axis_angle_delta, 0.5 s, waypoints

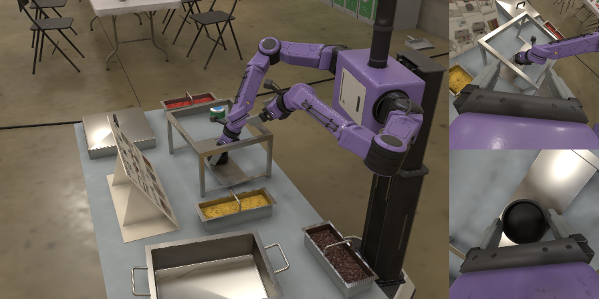R 582 -197 50, 38 -22 -90, -50 -87 0, 94. L 469 22 342, 47 -69 -55, -72 -66 21, 94. Base. Camera 833 1437 1092, -14 -84 -52, -98 18 -2

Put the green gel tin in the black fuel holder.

right position: -0.7 -2.6 12.1; rotation: 0.39 0.57 -0.72 1.8
left position: 0.0 0.0 0.0; rotation: 0.81 -0.58 -0.10 0.1
base: 0.0 0.0 0.0
